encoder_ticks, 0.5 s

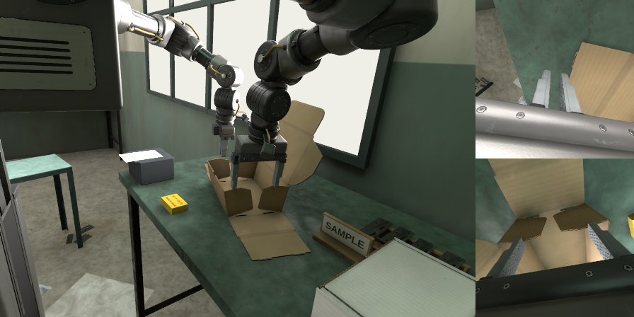R joints 88 9 -112 107 -60 -11 105, 434 -29 92, 4 17 -99, -98 18 -1, 99. L joints 84 39 -116 88 -64 -9 -51, 523 367 38, 2 11 -99, -18 -98 -11, 14. Torso joints 799. Base. Camera 95 -570 372, 44 84 -33, 89 -45 6
3047,2154,774,3265,1370,1919,3247,99,3003,2496,731,3047,1319,1951,1464,14,799,0,0,2048

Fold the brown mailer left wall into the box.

3032,2147,763,3247,1372,1915,3238,67,2982,2482,728,3011,1336,1953,1446,14,798,0,0,2048
